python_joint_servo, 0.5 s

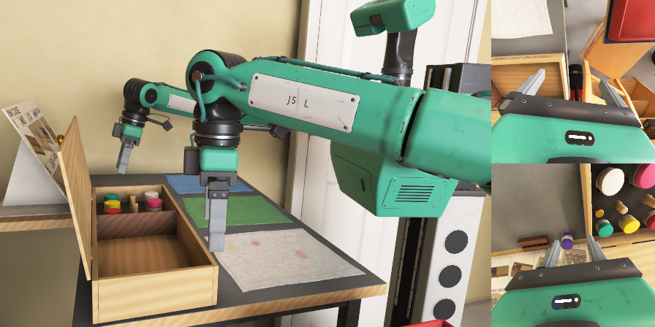R joints 88 26 -78 76 77 -89 36, 745 -136 114, 24 5 -97, -22 98 0, 54. L joints 103 69 -92 108 98 -99 40, 526 399 150, 0 0 -100, 0 100 0, 110. Torso joints 555. Base. Camera 566 925 351, -15 -97 -20, -99 14 6
right.servo_j([1.531, 0.462, -1.360, 1.328, 1.341, -1.546, 0.622])
right.gripper.move(0.054)
left.servo_j([1.803, 1.204, -1.599, 1.888, 1.709, -1.721, 0.693])
left.gripper.move(0.110)
torso.move(0.555)
base.move(0.000, 0.000, 0.000)

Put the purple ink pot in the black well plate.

right.servo_j([1.505, 0.417, -1.370, 1.153, 1.266, -1.383, 0.503])
left.servo_j([1.801, 1.205, -1.600, 1.889, 1.707, -1.719, 0.693])
torso.move(0.557)
